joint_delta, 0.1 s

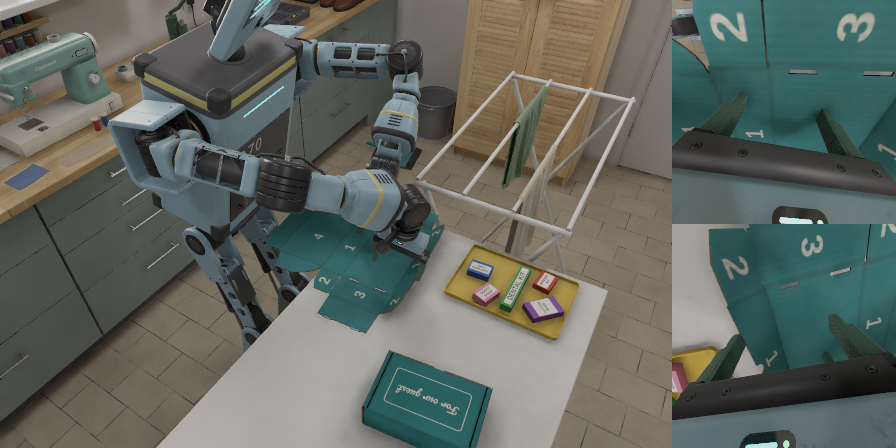R joints 110 8 -124 71 -62 65 142, 507 -57 64, -12 3 -99, -99 1 12, 109. L joints 108 20 -126 105 -89 47 158, 389 62 16, -4 -17 -99, 97 -22 0, 91. Torso joints 498. Base. Camera 841 -916 998, -38 65 -66, 88 48 -4

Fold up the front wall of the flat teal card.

R516538515565515485510465 L488497494490488488510500 T499 B500500500
